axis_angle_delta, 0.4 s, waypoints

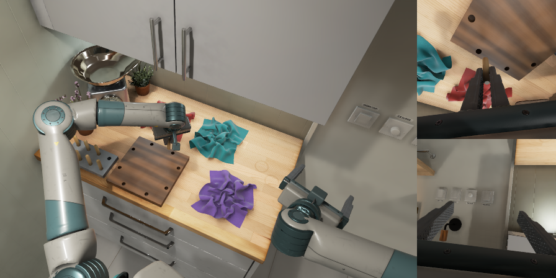R 518 -224 401, 85 -24 -47, 27 96 0, 128. L 647 316 111, 23 25 -94, -71 71 1, 13. Base. Camera 19 -74 1092, 57 20 -79, 41 -91 6

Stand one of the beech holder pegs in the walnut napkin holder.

right position: -0.1 0.1 0.0; rotation: 0.85 -0.24 0.47 0.1
left position: 0.6 -1.1 -1.6; rotation: -0.53 -0.73 -0.43 0.5; gripper: 0.0
